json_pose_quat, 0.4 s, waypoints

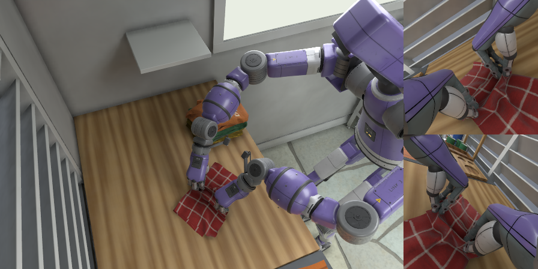R 639 -100 837, -5 4 -100, 66 75 0, 0, tips 15 39 126, 22 54 127, 4 52 126, -12 48 122. L 593 -6 833, 1 -7 -100, -100 -8 0, 0, tips 15 -39 126, 23 -52 126, 4 -53 126, -13 -47 122. Base. Camera 835 416 1823, -22 -58 -78, -93 36 0
{"right": {"position": [0.639, -0.100, 0.837], "rotation": [0.030, -0.353, -0.935, -0.011], "gripper": 0.000, "thumb": [0.015, 0.039, 0.126], "index": [0.022, 0.054, 0.127], "middle": [0.004, 0.052, 0.126], "ring": [-0.012, 0.048, 0.122]}, "left": {"position": [0.593, -0.006, 0.833], "rotation": [0.024, 0.733, -0.679, 0.028], "gripper": 0.000, "thumb": [0.015, -0.039, 0.126], "index": [0.023, -0.052, 0.126], "middle": [0.004, -0.053, 0.126], "ring": [-0.013, -0.047, 0.122]}, "base": [0.000, 0.000, 0.000]}

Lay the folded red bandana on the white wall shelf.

{"right": {"position": [0.639, -0.100, 0.847], "rotation": [0.029, -0.353, -0.935, -0.013], "thumb": [0.016, 0.058, 0.119], "index": [0.020, 0.042, 0.122], "middle": [0.004, 0.047, 0.123], "ring": [-0.012, 0.048, 0.121]}, "left": {"position": [0.593, -0.006, 0.843], "rotation": [0.024, 0.733, -0.679, 0.027], "thumb": [0.017, -0.059, 0.119], "index": [0.020, -0.040, 0.122], "middle": [0.004, -0.048, 0.123]}}
